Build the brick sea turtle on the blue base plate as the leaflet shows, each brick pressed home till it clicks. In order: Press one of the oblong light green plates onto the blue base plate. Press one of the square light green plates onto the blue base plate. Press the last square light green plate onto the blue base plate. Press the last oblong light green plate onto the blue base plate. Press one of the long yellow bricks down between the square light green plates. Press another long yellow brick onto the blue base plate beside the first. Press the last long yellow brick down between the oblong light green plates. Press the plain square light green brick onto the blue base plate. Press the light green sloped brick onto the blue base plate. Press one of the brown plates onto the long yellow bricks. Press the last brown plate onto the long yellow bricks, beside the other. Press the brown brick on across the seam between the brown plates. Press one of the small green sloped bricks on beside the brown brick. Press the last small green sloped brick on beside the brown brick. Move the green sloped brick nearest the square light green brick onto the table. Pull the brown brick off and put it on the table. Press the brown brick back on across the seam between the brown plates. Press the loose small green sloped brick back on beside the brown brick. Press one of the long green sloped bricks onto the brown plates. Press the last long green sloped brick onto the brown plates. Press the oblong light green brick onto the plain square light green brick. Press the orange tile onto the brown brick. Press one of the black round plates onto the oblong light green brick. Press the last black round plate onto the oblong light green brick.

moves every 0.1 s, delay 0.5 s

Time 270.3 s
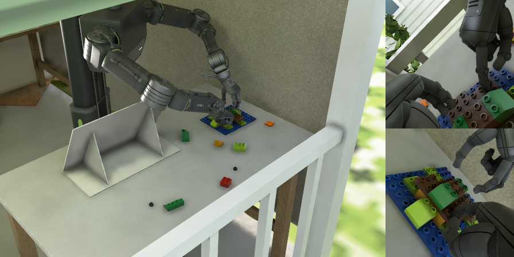C533 R533761650502600504556495583000t528565579i525599598m505534554r492532550l482531546e474683583 L543750680501600500433500574045t513490604i520431605m505432605r492466555l482467550e510688768

R500508501490500506500i498486506
R500508501488500507500i498485506
R500509501488500508500i498484506
R499509501487500508500i498483506
R499511501488500507500i497482506
Ri497481506
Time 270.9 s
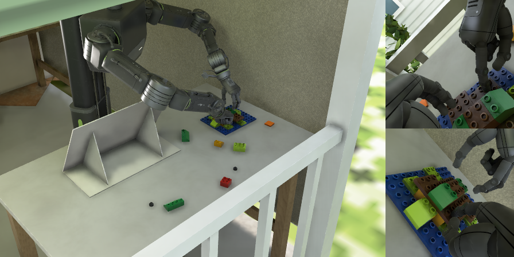C533 R533761650501600503556497583000t528565579i525599599m505534554r492532550l482531546e475682583 L543750680501600500433500574045t513490604i520431605m505432605r492466555l482467550e510688769

R498513500i497480506
R498513499i497480506
Ri496479506
Ri496479506
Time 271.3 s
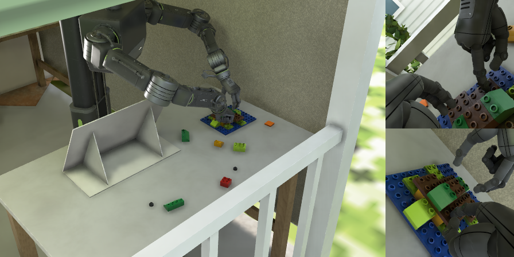C533 R533759650496600496556505583000t528565579i525598599m505534554r492532550l482531546e478680585 L543750680501600500433500574045t513490604i520431605m505432605r492466555l482467550e510688768

Ri496478506
Ri496477506
Ri496477506
Ri496476506
